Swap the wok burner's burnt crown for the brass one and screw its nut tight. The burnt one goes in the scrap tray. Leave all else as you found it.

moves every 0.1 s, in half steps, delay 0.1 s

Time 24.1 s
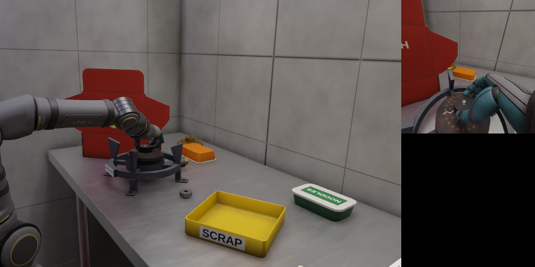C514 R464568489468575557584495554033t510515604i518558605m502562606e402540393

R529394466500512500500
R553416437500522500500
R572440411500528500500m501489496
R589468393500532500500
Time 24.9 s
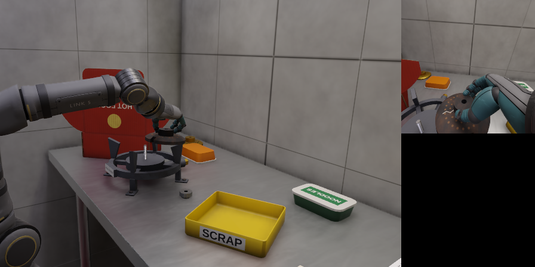C514 R486553465484575564595495530033t511515604i518558605m503563606e401540392

R596496386500532500500t505521495
R596496386500534500500
R596496386500534500500
R597496384500534500500
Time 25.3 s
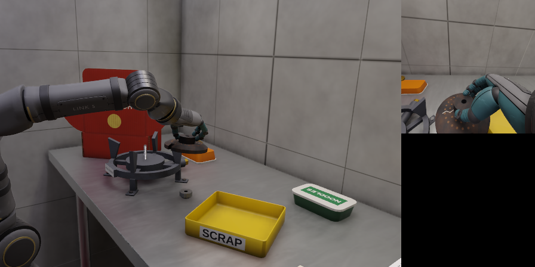C514 R501553447495575566599495513033t513515605i518558605m503563606e403539395

R596498386500532500500
R594500385498532499500
R592506388498532499500
R588528395498534499500
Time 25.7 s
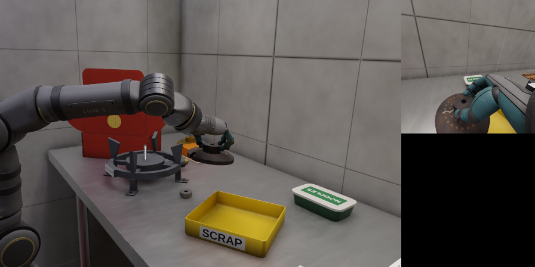C514 R516554430506575566600496496033t513515605i518558605m503563606e411539403

R577556407499534497500
R558588430499534497500
R535606454500530500500
R515602477500524500500
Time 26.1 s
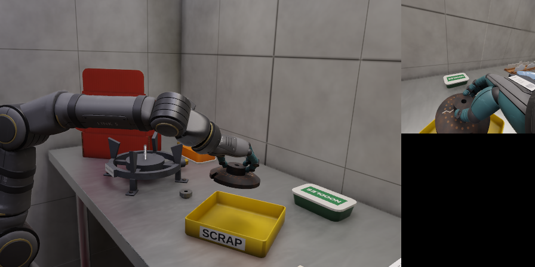C514 R527565417518575563598495479033t513515605i518559605m503563606e416540407

R505584492500516500500
R500552500
hold
R497506501
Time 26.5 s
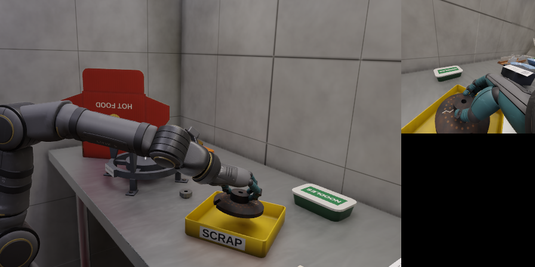C514 R528576416522575562596495472033t513515605i518559605m503563606e415539407

hold
hold
hold
R498512499
R498528499
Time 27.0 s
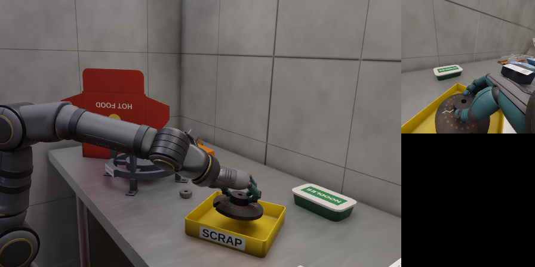C514 R528577416522575562596495472033t513515605i518559605m503563606e415539406

R498548499
R498556499
R498552499
R500540500t504521495m500488496
